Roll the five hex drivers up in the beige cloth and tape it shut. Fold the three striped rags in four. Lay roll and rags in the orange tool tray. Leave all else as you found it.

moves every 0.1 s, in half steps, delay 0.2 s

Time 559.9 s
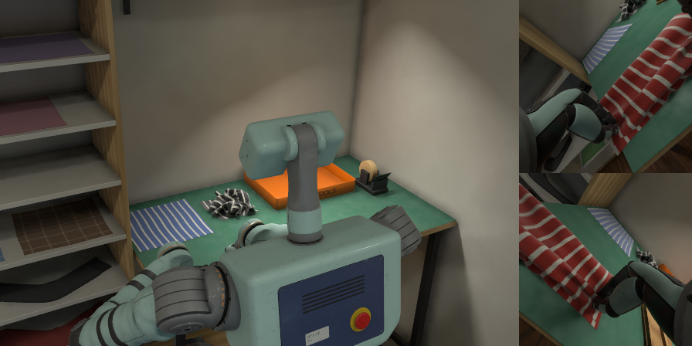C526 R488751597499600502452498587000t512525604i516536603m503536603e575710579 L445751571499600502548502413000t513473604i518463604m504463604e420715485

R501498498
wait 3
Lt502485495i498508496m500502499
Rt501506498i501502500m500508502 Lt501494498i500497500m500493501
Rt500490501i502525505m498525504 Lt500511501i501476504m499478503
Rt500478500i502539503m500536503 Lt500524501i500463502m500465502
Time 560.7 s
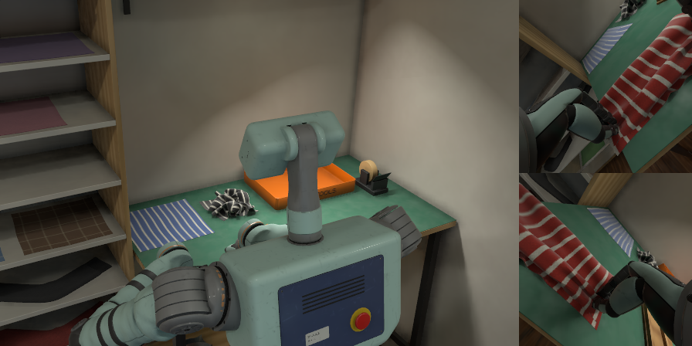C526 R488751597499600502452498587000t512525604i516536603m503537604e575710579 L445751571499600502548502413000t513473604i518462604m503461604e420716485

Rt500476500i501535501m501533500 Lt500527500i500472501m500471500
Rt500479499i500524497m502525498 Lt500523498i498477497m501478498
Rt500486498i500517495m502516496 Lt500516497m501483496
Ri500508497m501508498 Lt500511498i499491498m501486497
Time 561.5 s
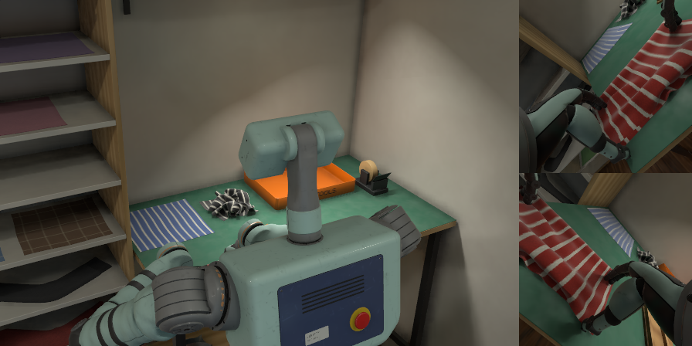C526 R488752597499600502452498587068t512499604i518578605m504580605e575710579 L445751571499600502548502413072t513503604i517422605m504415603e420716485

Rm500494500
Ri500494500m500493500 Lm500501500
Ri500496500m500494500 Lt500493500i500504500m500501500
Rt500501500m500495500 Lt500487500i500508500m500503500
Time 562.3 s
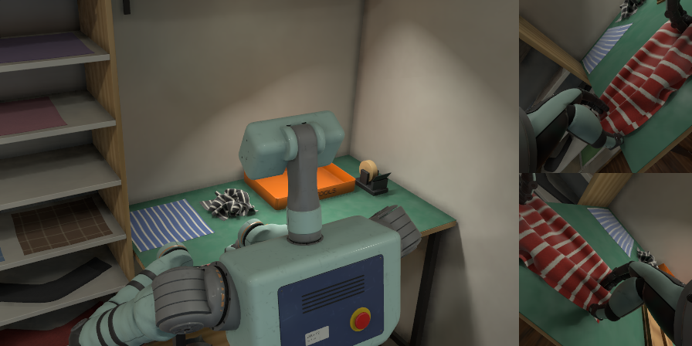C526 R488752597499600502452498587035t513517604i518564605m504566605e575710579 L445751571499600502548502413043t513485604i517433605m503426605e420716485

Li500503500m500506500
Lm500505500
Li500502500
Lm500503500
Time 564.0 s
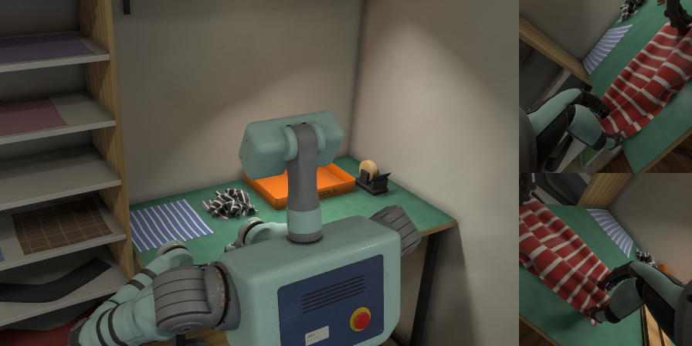C526 R488750597499600502452498587041t513512604i518566605m504567605e575710579 L445750571499600502548502413041t513487604i518434605m503433605e420715485

R497484498e491488509 L508484503
R494480498e489488509 L510480507e500490517
R492474497 L513476509
R491472496 L515472510
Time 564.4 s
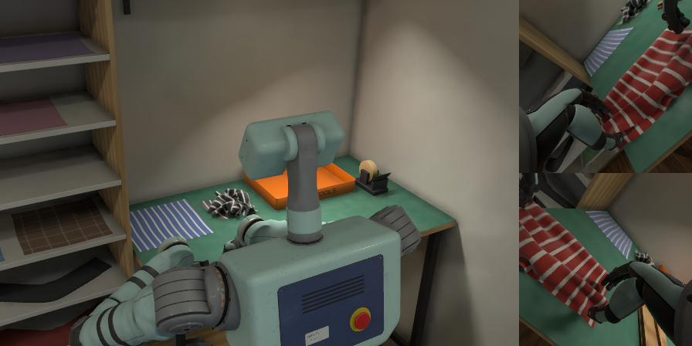C526 R487748597499600502451498587042t513512604i518567605m504567605e575709580 L446748572499600502548502413041t513488604i517434605m503433605e420715486

R491474496 L516472509
R491474496 L514474508
R492478497 L510480507
R495486497 L507486505
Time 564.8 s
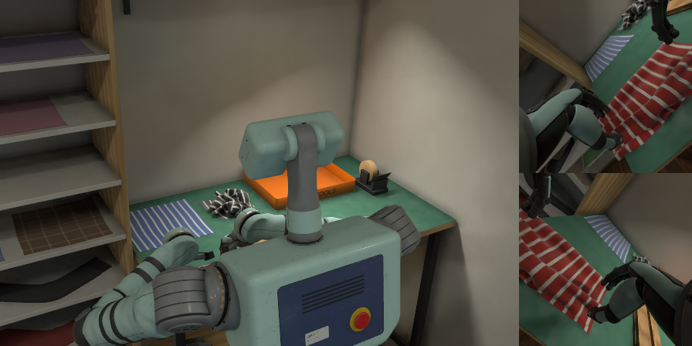C526 R485742597499600502451498587042t513512604i518567605m504567605e571707582 L449742575499600502548502413041t513488604i517434605m503433605e421713491

R498492499
L501494498
hold
hold
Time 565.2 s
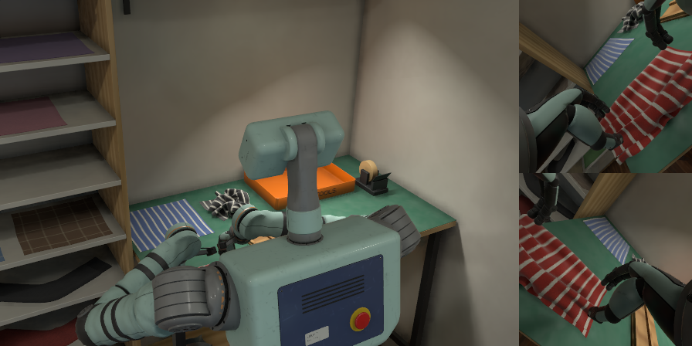C526 R484740597499600502451498587042t513512604i518567605m504567605e570706582 L450740575499600502548502413041t513488604i517434605m503433605e421713493

R501496496500494500500t500497500i500503500m500502500 L500496500500506500500t500503500i500497500m500498500
R502496494500488500500t500491500i500508500m500508500 L499496504500512500500t500508500i500492500m500492500
R501494491500480500500t500486500i500513500m500513500 L498496506500520500500t500513500i500487500m500487500
R500494490500472500500t501486501i500516500m500517500 L497494508500528500500t500514501i500484500m500484500
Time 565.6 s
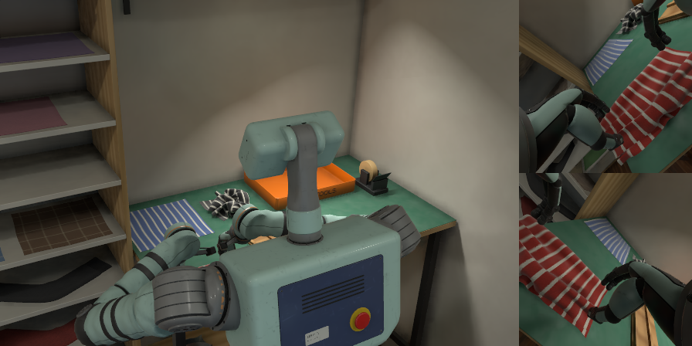C526 R484740596499600502448498585048t512509604i518570605m504570605e571706582 L450740576499600502544502410047t513490604i517431606m503431605e420712492

R498494489500468500500t500486499i500513499m500514500 L496494509500532500500t500514500m500485500
R499494487500466500500t500491499i500508499m500509500 L497494510500534500500t500510499i500492499
R501494488500466500500 L495494511501536498500
R501494488500466500500 L495494511501536498500
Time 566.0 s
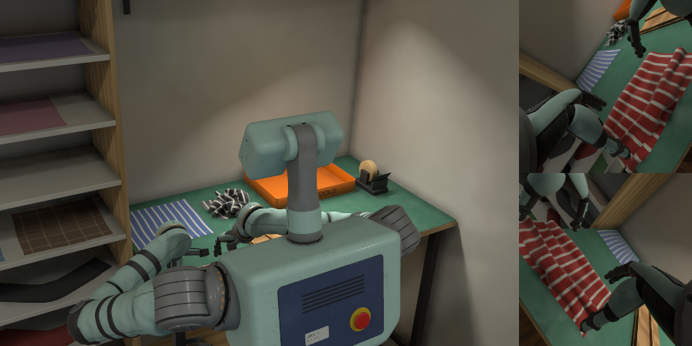C526 R484740594499600502429498571080t513492604i518587605m504587605e575704583 L449739578499600502522502403081t513507604i518414605m503413605e417708491

R500492490500466500500 L495494511500534500500
R498494489500466500500 L497494510500534500500
R499494487500466500500 L497494510500534500500
R499494487499466502500 L496494512500534500500
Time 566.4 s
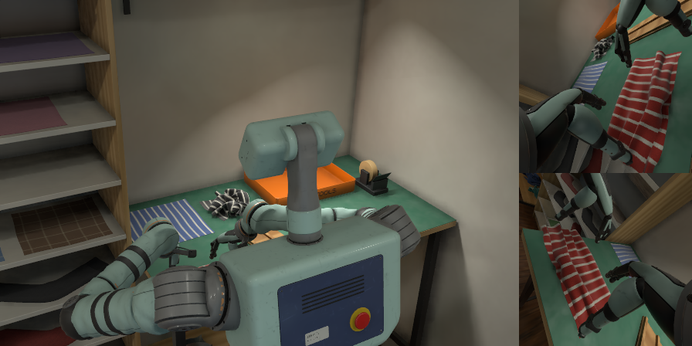C526 R483739592499600502413498550080t513490604i518588604m503589605e579701585 L448739581500600502495502400081t513510603i517413605m503411605e414705491

R496496488497466500500 L499496512501534498500
R493498490498466499500 L502496511501534498500
R488500489500466500500 L506500512500534500500
R485502487500464500500 L514504512500534500500
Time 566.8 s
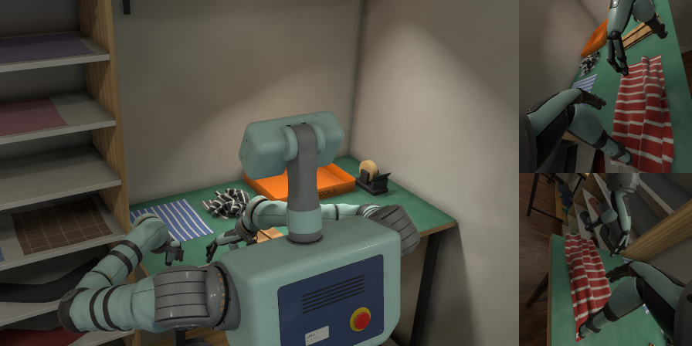C526 R482739589499600500403499525080t513490604i518588604m503589605e579699586 L447739584501600502469502405081t513510603i517413605m503411605e413702493

R483504486500464500500 L515504513500534500500
R482504487500466500500 L514504512500534500500
R482504487500466500500 L514504512500534500500
R482504487500466500500 L516504512500534500500
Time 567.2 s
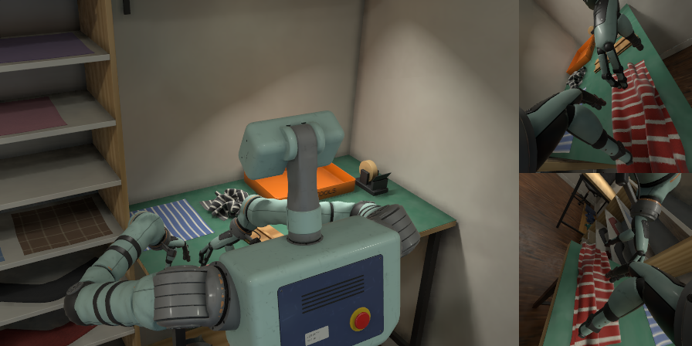C526 R478740587499600500400499498080t513490604i518588604m503589605e575698586 L450740587501600501445502416081t513510603i517413605m503411605e416701498

R480506486500466500500 L515504510502534501500
R480506486500466500500 L515502513502534501500
R482504487500466500500 L515504513500534500500
R482504487502468501500 L515506510500532500500
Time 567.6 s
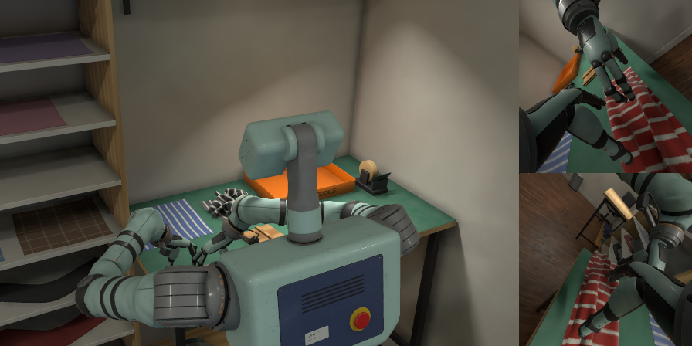C526 R474742584499600500404499472080t513490604i518588604m503589605e569698586 L453742591501600501425502434081t513510603i517413605m503411605e421700505

R484508488502474501500 L513508509500526500500
R488512489500482500500 L511510508500518500500
R491516491500490500500 L509516504502510501500
R493518493500496500500 L510518503
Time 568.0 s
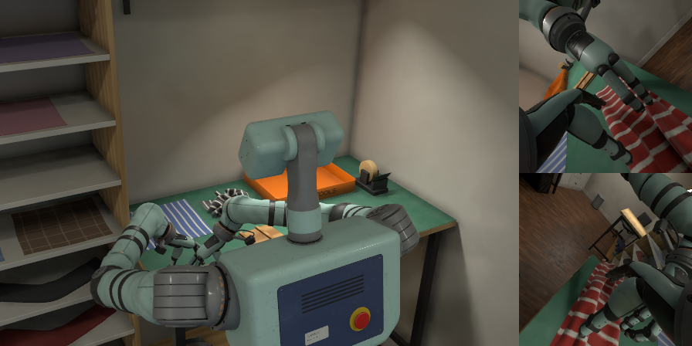C526 R470744582499600499412498453080t513490604i518588604m503589605e562699585 L456744593502600501413502450081t513510603i517413605m503411605e427700511

R493518493 L509518501
R495518494 L507518500
R496514495 L507514500
R497508498 L504508501
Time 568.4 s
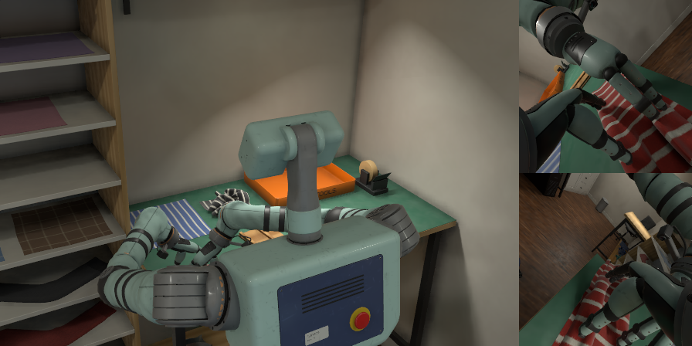C526 R468749581499600499413498452080t513490604i518588604m503589605e560702583 L458749594502600501413502452081t513510603i517413605m503411605e430702512

hold
hold
L502496497
hold
hold
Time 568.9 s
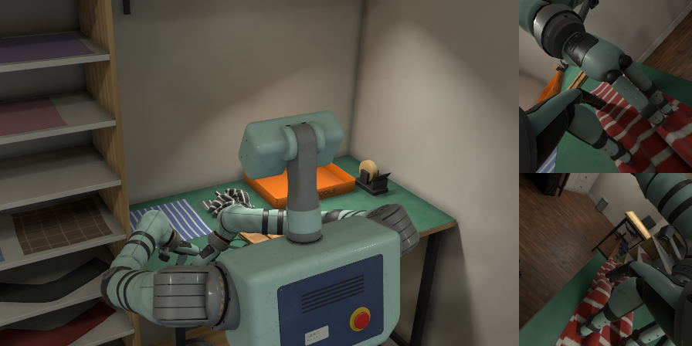C526 R468751581499600499412498452080t513490604i518588604m503589605e559702582 L458751595501600501413502451081t513510603i517413605m503411605e431702512

R501500498 L500498497
L501500498
R502502497 L501500498
R502502497 L502500497
R501502498 L502502497
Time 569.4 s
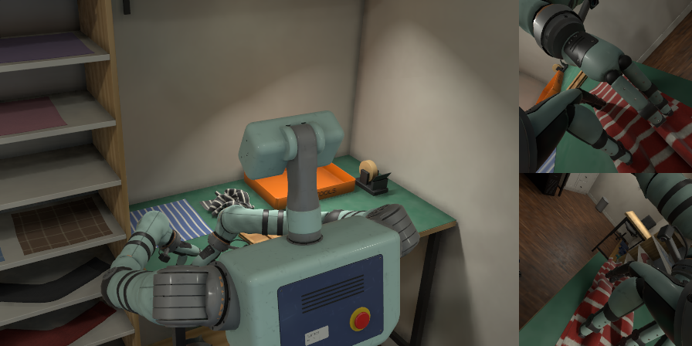C526 R468751581499600499412498452080t513490604i518588604m503589605e559703582 L458751595502600501413502451081t513510603i517413605m503411605e431702513

hold
R501502498 L500500497
L500502497
R501502498
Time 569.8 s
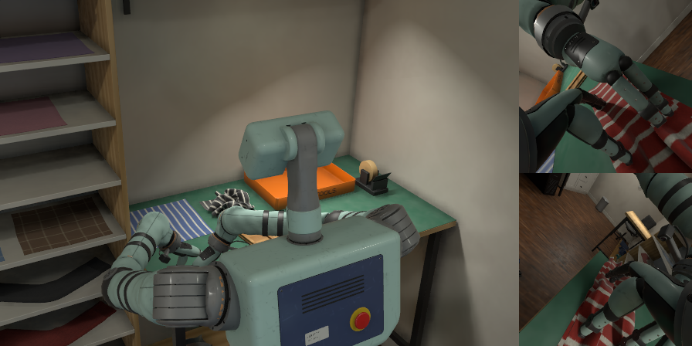C526 R468752581499600499412498452080t513490603i518588604m503589605e559703582 L458752594501600501413502451081t512510603i517413605m503411605e431703512

hold
Lt501499500
hold
hold
R502502497t501501500 L500502500
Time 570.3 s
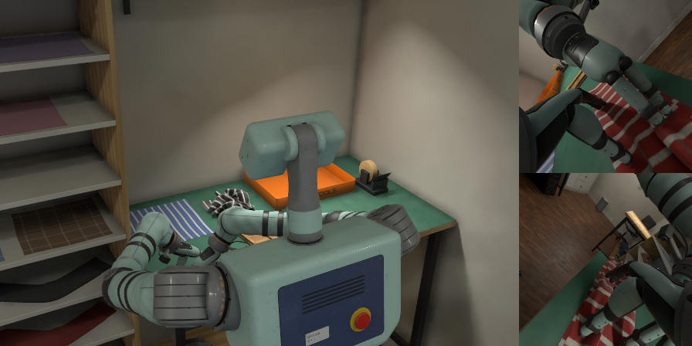C526 R468752581498600499412498452080t512490603i518588604m503589605e559703582 L458752594502600502413502451081t512510603i517413605m503411605e431703513

L498502503497502500500m501501500
R503502495500498500500 L498502503497504500500t501498501
R503502495 L498502503500504500500
R502502494m501500501 L498502503
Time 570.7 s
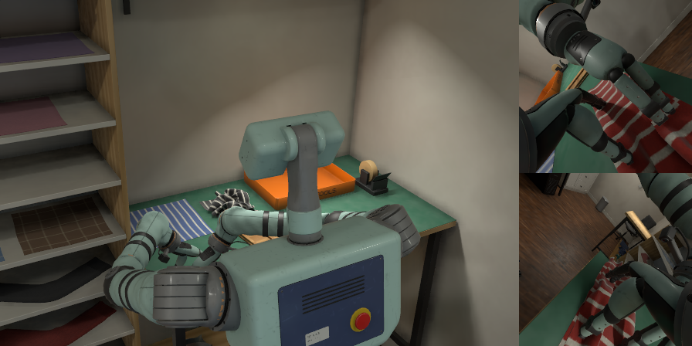C526 R468752580498600500413498451080t512490603i518588604m503589605e559703582 L458752595502600501412502453081t514510603i517413605m505411605e432702514

R502502494 L495502504500502500500t498498500m499500501
R505502493t503502501 L495502504500504500500t496498500
L497502505t495498500m498500501
R503504495t504502500 L497502505500504500500t495498500
